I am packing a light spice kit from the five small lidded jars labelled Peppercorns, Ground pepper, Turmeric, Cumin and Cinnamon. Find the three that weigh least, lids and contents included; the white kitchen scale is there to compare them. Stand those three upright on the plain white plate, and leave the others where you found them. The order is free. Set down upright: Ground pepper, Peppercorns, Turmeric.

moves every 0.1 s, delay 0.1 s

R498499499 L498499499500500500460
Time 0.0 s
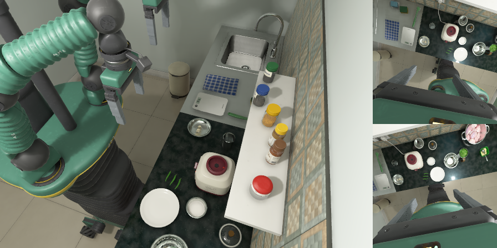C552 R459626364500600500471500404110e391591344 L474617444500600500471500404110e407588442

L502501495500501498460
R498499498 L509506487499502496460
R497498496 L518512477497502493468
R497498494 L527517468496501490500
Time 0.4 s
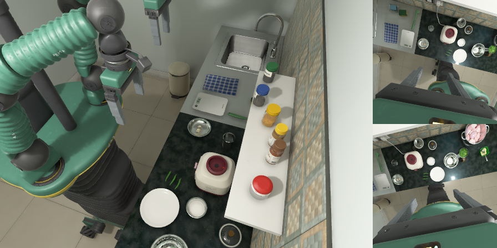C552 R458626364500600500471500404110e390591344 L477619440504600499469500405066e406588442

R496499492 L533521461496501487500
R495499490 L537524456495501486500
R495499489 L539525454495501485500
R495499488 L540525453495500484500
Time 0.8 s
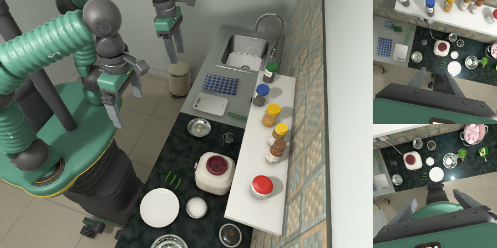C552 R457626360500600500471500404110e388590344 L495631421523597492467500405055e405588441

R494499487 L540524453494500484500
R494499486 L540524454494500484500
R494499486 L539524454494501484500
R494498486 L539524454494501484500
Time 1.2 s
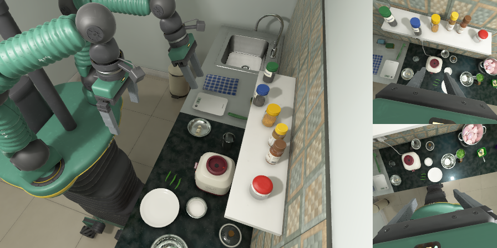C552 R456626354500600500471500404110e385590345 L512642402544589485467500406055e409589439

R494498487 L540524454494500484500
R494499487 L540524454494501484500
R495499488 L539524454494501484500
R495499489 L539523455494500484500
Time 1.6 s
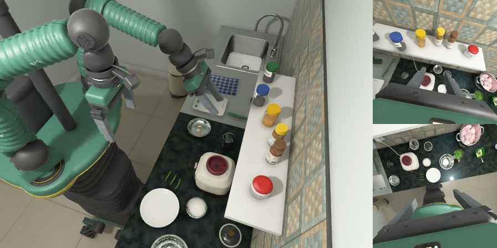C552 R454626349500600500471500404110e382589346 L530653382561576478467500406055e420591434

R495499491 L537522456495500485500
R496499493 L534520459495500486500
R497499495 L528516466495500488500
R497498497 L520511475496500490500
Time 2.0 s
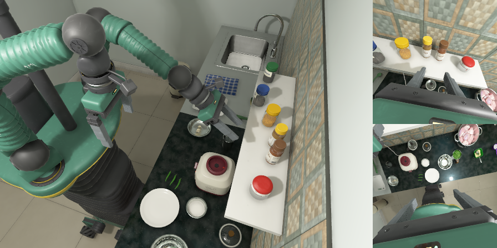C552 R453626345500600500471500404110e381589346 L545663365574562474467500406055e430597423

R497498499 L511505486
L503500495
L500498501500499498500
hold
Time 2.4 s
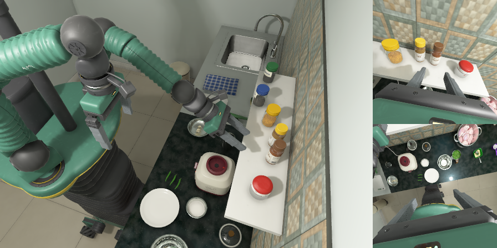C552 R453626345500600500471500404110e381589346 L548665361577557473467500405055e431600417

hold
hold
hold
L498498501
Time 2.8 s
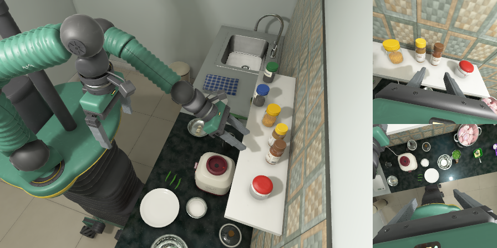C552 R453626345500600500471500404110e381589346 L548665361578557474468500405055e431600417

R497498501 L497497502
hold
hold
hold
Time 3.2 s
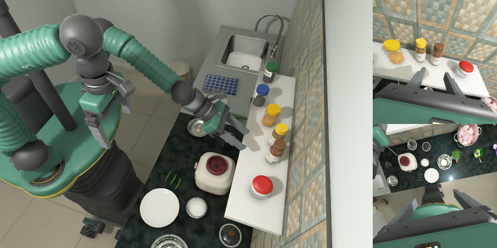C552 R452626345500600500471500404110e380589346 L548664362578557474468500405055e431599417

hold
L509501497
L520503493
L533506489
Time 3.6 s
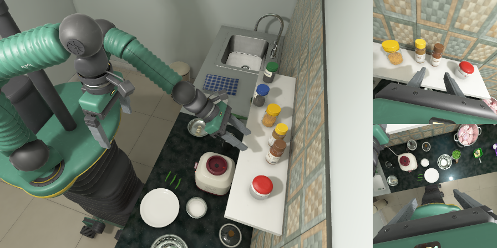C552 R452626345500600500471500404110e380589346 L552665360578557474468500405055e435602416

R500499501 L542507486
L544509486
L541509487499501500500
L531506490
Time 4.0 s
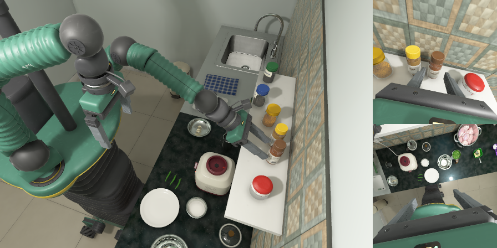C552 R453626345500600500471500404110e380589346 L570670354577558474468500405055e452617413

L520503494
L508499497500500499500
hold
L498497500
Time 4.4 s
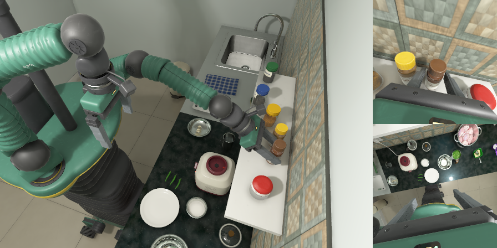C552 R453626345500600500471500404110e380589347 L576671352577558473467500405055e457624412

hold
hold
L499499501500500500460
L499499501500500500460
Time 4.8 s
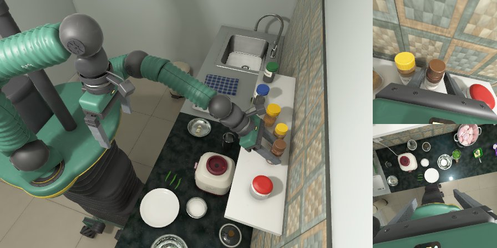C552 R452626345500600500471500404110e380589346 L576671352577558473467500405053e457624411

L498498501500500500460
L498498501500500500490
L498498501500500500490
L498498501500500500490
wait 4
L497498501
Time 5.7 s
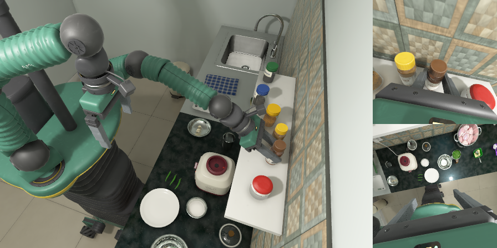C552 R452626345500600500471500404110e380589346 L576671352577558473467500405042e457624412

hold
hold
hold
L493489503
L485481505
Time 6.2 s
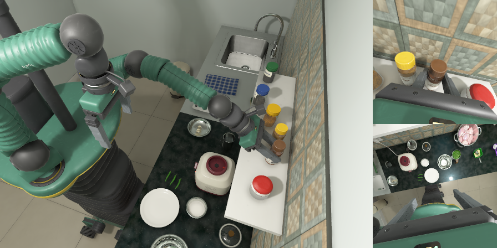C552 R452626345500600500471500404110e380589346 L576671352577558473467500405042e457624412

L467482511
L449489517
L438493523500503500500
L436496527500507500500
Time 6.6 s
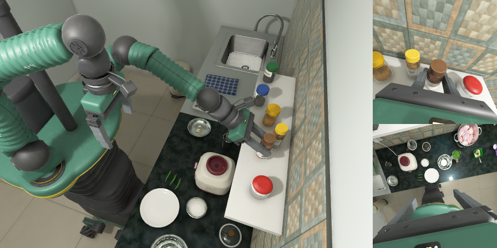C552 R453626345500600500471500404110e380589346 L564666356577557473467500406042e445609415

L442504534501510501500
L451514542501510501500
L467524551500504501500
L481530557500498501500
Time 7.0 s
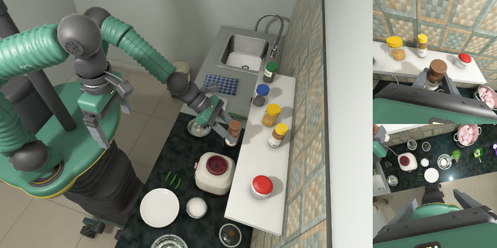C552 R452626345500600500471500404110e381589346 L538668373574557463455500411042e425593431

L492534559501495501500
L498536558501494500500
L500536558500494500500
L500535559500493500500
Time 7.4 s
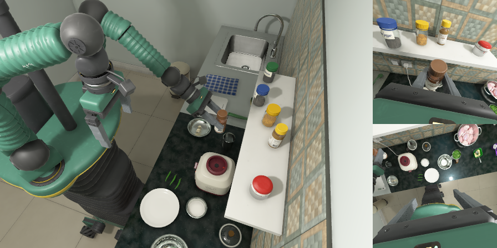C552 R452626345500600500471500404110e381589346 L535684398576557468461500408042e426594433

L499534560500491500500
L499534560501490500500
L500535561501487500500e526514496
L500535561500484500500e529517494
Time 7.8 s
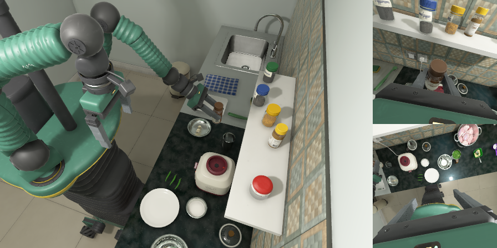C552 R452626345500600500471500404110e381589346 L535699423579557478474500404042e436598434

L499534560500482500500
L499534561501481500500
L499534561501482500500
L499534560500483500500
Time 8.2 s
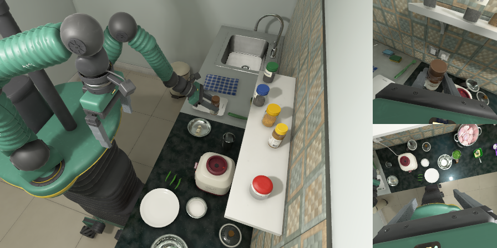C552 R453626345500600500471500404110e381589346 L535715450582557500499500400042e449607434

L498534561500484500500
L498534560500486500500
L498535560500484500500
L498535560500482500500
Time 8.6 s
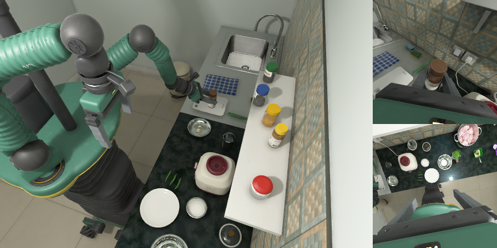C552 R453626345500600500471500404110e380589346 L535731476580558518522500402042e463622440

L498534560500483500500
L498534559500484500500
L498534558500487500500e517541521
L498535556500490500500
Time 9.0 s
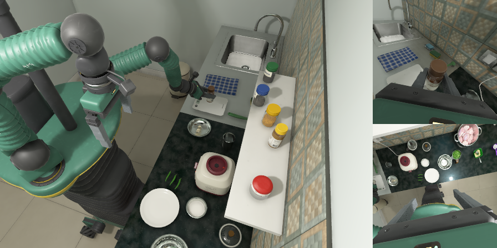C552 R453626345500600500471500404110e380589346 L535747502573558536544500410042e472639448

L498541550500493500500
L498547542500496500500
L498552529
L499552517500499500500
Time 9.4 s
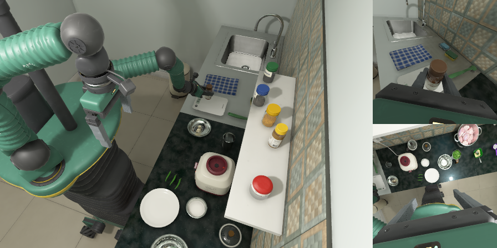C552 R453626346500600500471500404110e380589346 L534766523570558543552500414042e474660461

L499542506
L499529499
L499513497
hold
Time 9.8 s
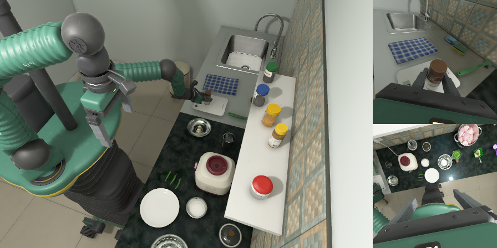C552 R453626346500600500471500404110e380589346 L534783526569558543552501415042e474674463

L499498498
hold
hold
L500503499
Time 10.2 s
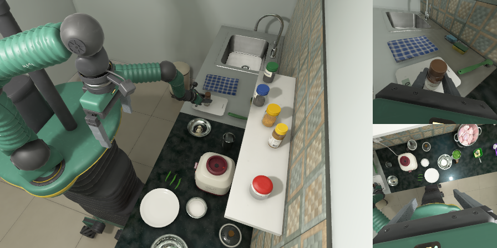C552 R453626345500600500471500404110e381589346 L534784526569558543552500415042e474674463

L500509499
L499510498500500499500
L499508498
L499503499
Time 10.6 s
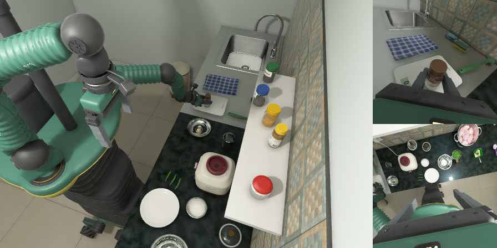C552 R453626345500600500471500404110e381589346 L535788526570557543552500415042e473679464

L498500499500500500512
hold
hold
hold
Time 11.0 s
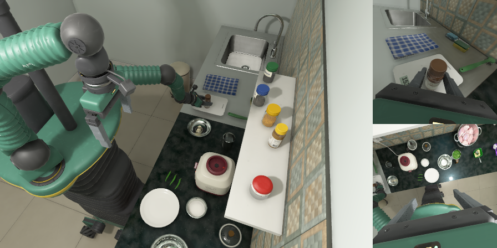C552 R452626345500600500471500404110e381589346 L535789526570557543552500415054e473680464

hold
hold
hold
hold
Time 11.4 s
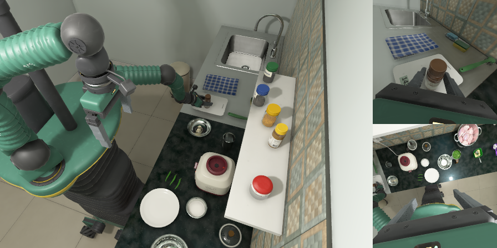C552 R453626345500600500471500404110e381589346 L535789526570557543552500415054e473680464

hold
hold
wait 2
L500498498
hold
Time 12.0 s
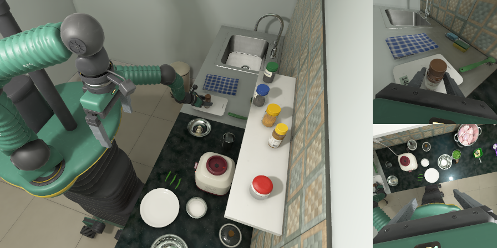C552 R453626345500600500471500404110e381589346 L535789526570557543552500415054e473680464

hold
hold
L499497499500500500460
L499497499500500500460
L499498499500500500460
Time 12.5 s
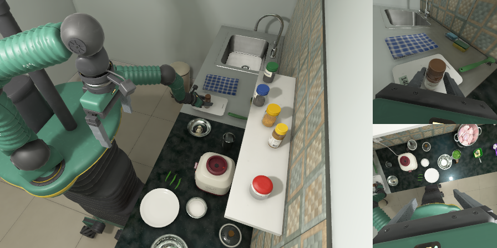C552 R453626345500600500471500404110e381589346 L535789525570558543552500415043e473679464

L498498500500500500490
L498498500500500500490
L499498500500500500490
hold
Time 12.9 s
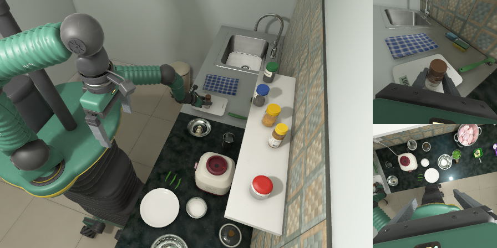C552 R453626345500600500471500404110e381589346 L535789525570558543552500415041e473679464

hold
L499492499
L499481499
L499465497
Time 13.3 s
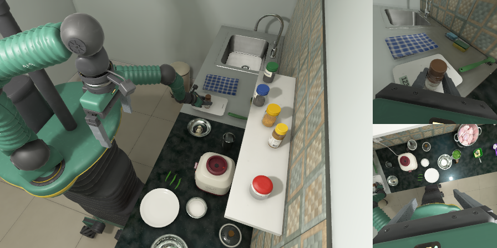C552 R453626346500600500471500404110e381589346 L535787525570558543552500415041e473676464

L499450493500501500500
L499441483500504500500e503447486
L499439471500507499500
L499443459500509499500
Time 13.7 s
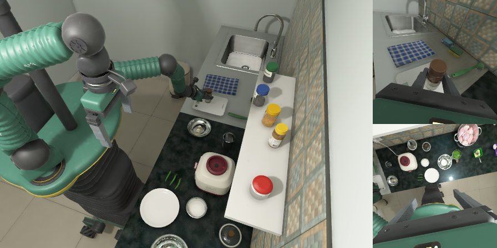C552 R453626346500600500471500404110e380589346 L535767521571558540549500413041e474654458

L499451449500509500500
L500457443500510500500
L500459441500509499500
L500460440500509499500
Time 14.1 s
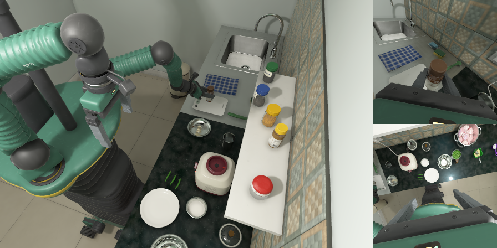C552 R453626345500600500471500404110e380589346 L535749502575558531538500408041e471638449

L499461440500509500500
L499461440500510500500
L499460440500510500500
L499460440500511500500
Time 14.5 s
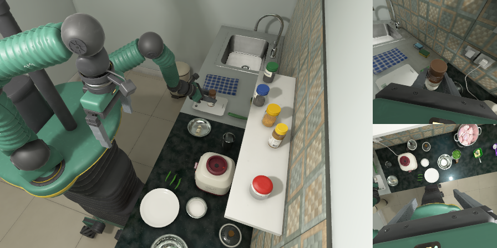C552 R453626345500600500471500404110e381589346 L535733477579558521526500403041e463622437

L499460439500512499500
L499460438500514499500
L499460438500516500500
L499460438500517500500
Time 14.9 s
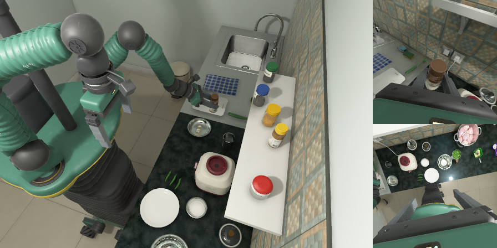C552 R453626345500600500471500404110e381589346 L535715448582558505506500400041e445604430

L499460438500518499500
L498460438500516499500
L498460439500514500500
L498460439500512500500
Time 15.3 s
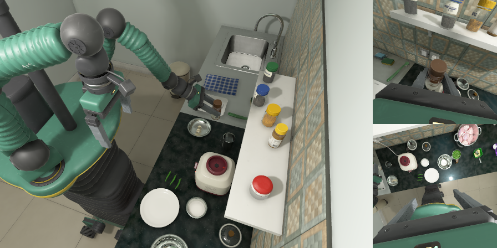C552 R452626345500600500471500404110e381589346 L535699422581557485482500402041e431596431

L498460440499510500500
L498461440499509500500
L498461441500509499500
L499461441500508499500
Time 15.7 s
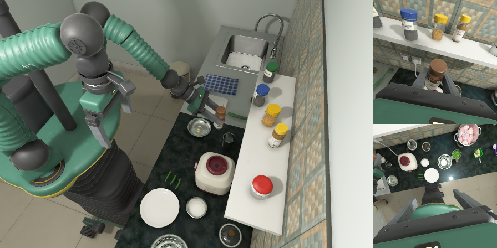C552 R452626345500600500471500404110e381589346 L535683396577558474468500405041e423593430

L502461441500508500500
L511465443
L526472448499500499500
L541480454499496499500
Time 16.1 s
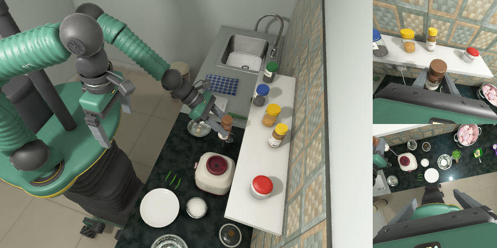C552 R452626345500600500471500404110e381589346 L539668372574558468460500408041e425596422

L553488463500493499500
L558495473500494499500
L557499479499497498500
L550500486
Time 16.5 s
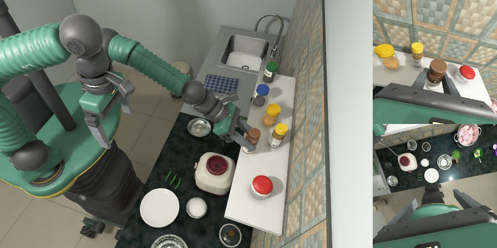C552 R452626345500600500471500404110e381589346 L558664357576559474467500406041e438607410

L537500492
L522499497
L508497501
hold
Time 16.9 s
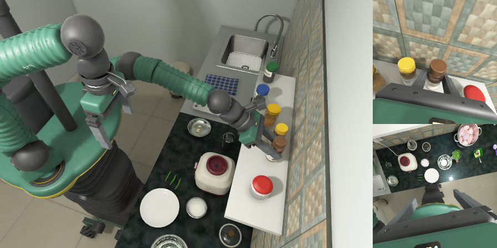C552 R453626345500600500471500404110e380589347 L575665351577558474468500405041e452622406

hold
hold
L499499501
L500501501
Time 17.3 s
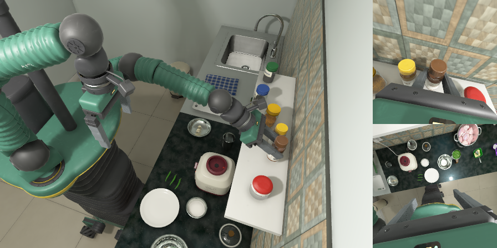C552 R452626345500600500471500404110e380589347 L576664352578557473468500405041e453623406

L500506501
L499512502
L498513502
L498510501
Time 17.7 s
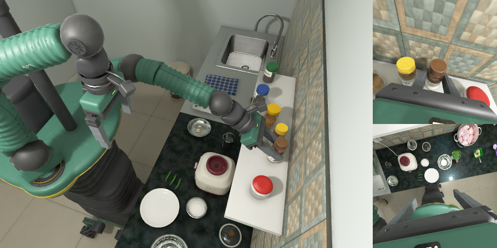C552 R453626345500600500471500404110e380589346 L576669352578557473468500405041e453624406

L498506501
L499501501500500500514
hold
hold
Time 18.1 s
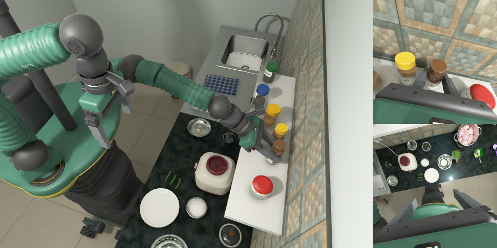C552 R452626345500600500471500404110e380589346 L576671352578557473468500405052e454624406

hold
hold
hold
hold
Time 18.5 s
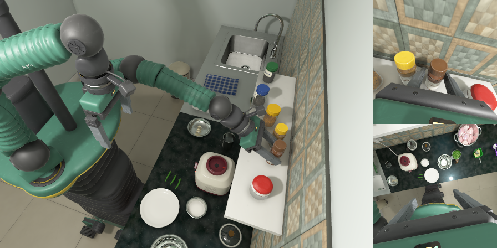C552 R453626345500600500471500404110e380589346 L576672352577557474468500405055e454624406

hold
L498499502
hold
hold
hold
